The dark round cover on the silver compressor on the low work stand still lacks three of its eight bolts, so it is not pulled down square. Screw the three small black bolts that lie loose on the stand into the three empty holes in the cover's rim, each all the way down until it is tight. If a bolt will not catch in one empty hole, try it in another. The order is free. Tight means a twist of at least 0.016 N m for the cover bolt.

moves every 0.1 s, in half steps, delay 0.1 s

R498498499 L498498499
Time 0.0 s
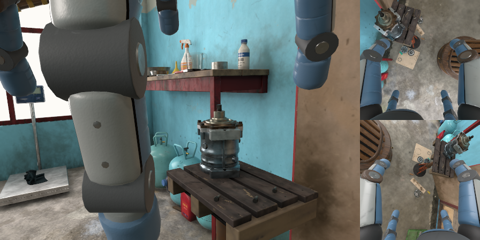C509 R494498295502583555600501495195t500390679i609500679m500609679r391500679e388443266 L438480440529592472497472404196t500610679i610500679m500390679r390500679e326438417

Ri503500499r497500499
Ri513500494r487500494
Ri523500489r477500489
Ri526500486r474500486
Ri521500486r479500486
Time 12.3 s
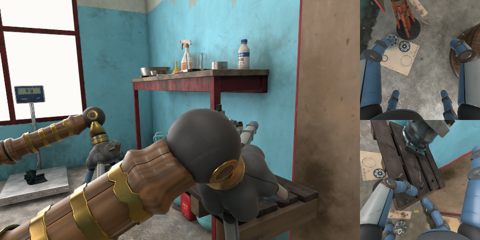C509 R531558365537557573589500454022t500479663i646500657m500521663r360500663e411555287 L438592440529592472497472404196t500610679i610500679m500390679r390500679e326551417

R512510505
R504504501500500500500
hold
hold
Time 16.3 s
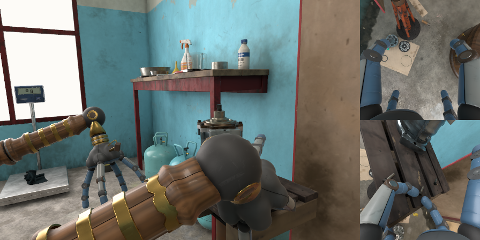C509 R538567372537557573589500455014t500484663i646500657m500517663r360500663e416553290 L438592441529592472497472404196t500610679i610500679m500390679r390500679e326551417

Rt500505500m500495500
Rt500505500m500494500
Rt500505500m499494499
Rt500501499i499500501m499497498
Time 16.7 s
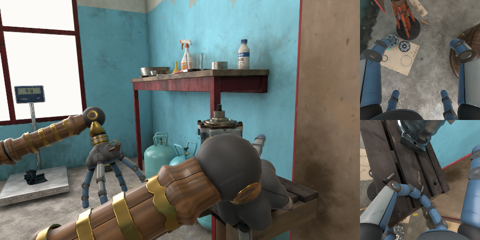C509 R538567372537557573589500455003t500489663i646500657m501512664r360500663e416553290 L438592440529592472497472404196t500610679i610500679m500390679r390500679e326551417

Rt500502496i495500505m499494494r497500497
Rt500503496i493500506r501500501
Rt500503497i492500506r504500503
Ri492500506r504500503
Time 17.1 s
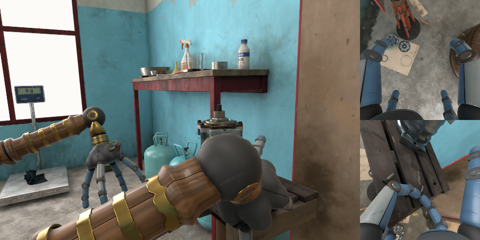C509 R538567372537557573589500455003t500489663i642500661m501512664r362500664e416553290 L438592441529592472497472404196t500610679i610500679m500390679r390500679e326551417

Ri492500506r504500503
Ri492500505r505500503
Ri492500505
Ri492500505r504500502
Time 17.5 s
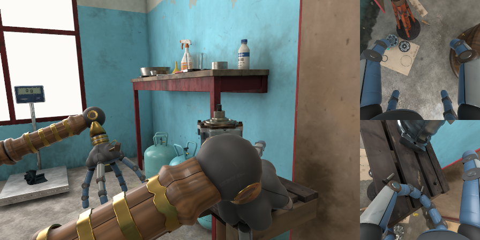C509 R538567372537557573589500455003t500489663i632500668m501512663r367500668e416553290 L438592440529592472497472404196t500610679i610500679m500390679r390500679e326551417

Ri492500504r506500503
Ri494500503r507500504
Rr507500504
hold
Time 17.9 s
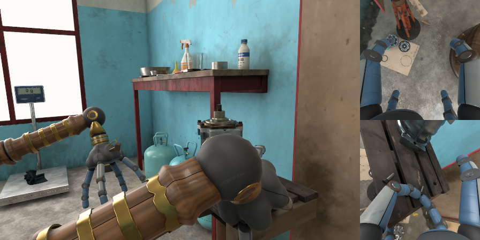C509 R538567372537557573589500455003t500489663i622500674m501512663r374500672e416553290 L438592441529592472497472404196t500610679i610500679m500390679r390500679e326551417

hold
R498496499
R497492497
R495482491t500503498m500495496
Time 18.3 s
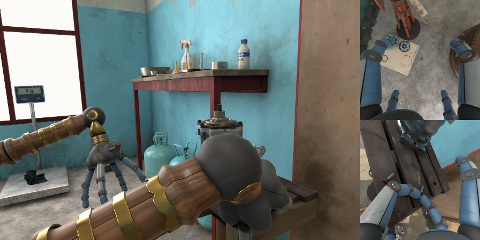C509 R538566372537558573589500455003t500489663i622500674m500512663r378500674e416553290 L438592441529592472497472404196t500610679i610500679m500390679r390500679e326551417

R491474479t500502498i503500498m500496497r497500498
R484470469i506500497r494500497
R481468463i507500496r493500496
R484474469t500502499i506500497r494500497
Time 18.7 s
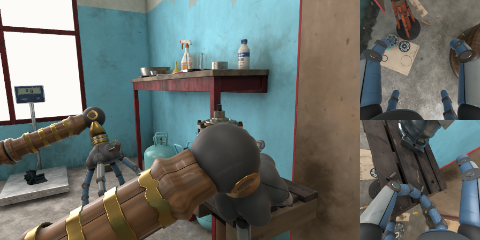C509 R536562368537558573589500455003t500489663i624500673m501512663r376500673e415554289 L438592440529591472497472404196t500610679i610500679m500390679r390500679e326551417

R490484478
R496492489
R498496496i501500499r498500499
hold
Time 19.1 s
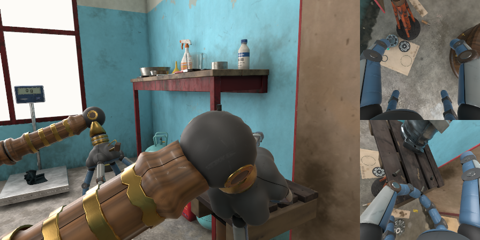C509 R533558363537558573589500455003t500489663i630500669m501511663r369500670e413554287 L438592441529592472497472404196t500610679i610500679m500390679r390500679e326551417

Rm499497498r497500498
R498496499r496500496
R498488499500498497500
R498476496495494493500r499500499
